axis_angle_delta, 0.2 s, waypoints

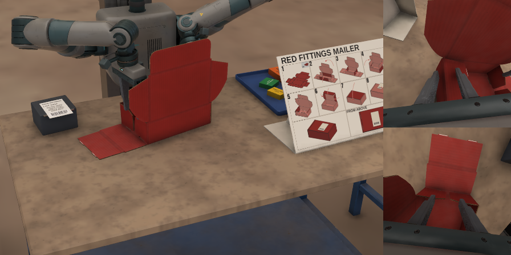R 619 -194 88, -2 8 -100, -97 -26 0, 64. L 587 44 88, 75 -13 -65, 22 -88 43, 45. Base. Camera 2156 -630 917, -81 33 -49, 38 93 1

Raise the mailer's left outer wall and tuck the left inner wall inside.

right position: 0.0 -0.2 -1.2; rotation: -0.53 0.85 -0.01 0.6; gripper: 6.6
left position: 1.5 0.0 -2.7; rotation: 0.99 -0.04 0.09 15.8; gripper: 4.5
base: 0.0 0.0 0.0
